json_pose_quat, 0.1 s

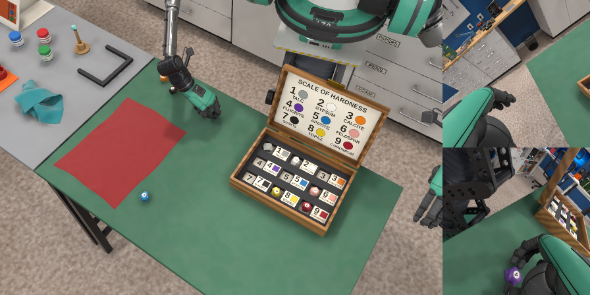R 273 -301 17, 0 0 -100, 4 100 0, 31, tips 15 24 124, 23 71 125, 6 70 125, -10 40 65, -21 39 59. L 502 347 233, 1 0 -100, -98 18 -1, 96, tips 15 12 123, 21 -106 124, 4 -106 125, -13 -107 122, -28 -104 102. Base. Camera 1065 26 1122, -51 -18 -84, -33 95 0
{"right": {"position": [0.273, -0.301, 0.017], "rotation": [0.002, 0.021, 1.000, -0.001], "gripper": 0.031, "thumb": [0.015, 0.024, 0.124], "index": [0.023, 0.071, 0.125], "middle": [0.006, 0.070, 0.125], "ring": [-0.010, 0.040, 0.065], "little": [-0.021, 0.039, 0.059]}, "left": {"position": [0.502, 0.347, 0.233], "rotation": [0.002, -0.640, 0.768, -0.004], "gripper": 0.096, "thumb": [0.015, 0.012, 0.123], "index": [0.021, -0.106, 0.124], "middle": [0.004, -0.106, 0.125], "ring": [-0.013, -0.107, 0.122], "little": [-0.028, -0.104, 0.102]}, "base": [0.000, 0.000, 0.000]}

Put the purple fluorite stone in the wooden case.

{"right": {"rotation": [0.002, 0.021, 1.000, 0.000], "gripper": 0.035, "thumb": [0.015, 0.022, 0.124], "index": [0.024, 0.072, 0.126], "middle": [0.006, 0.071, 0.125], "ring": [-0.010, 0.040, 0.067], "little": [-0.022, 0.039, 0.059]}, "left": {"position": [0.503, 0.347, 0.233]}}
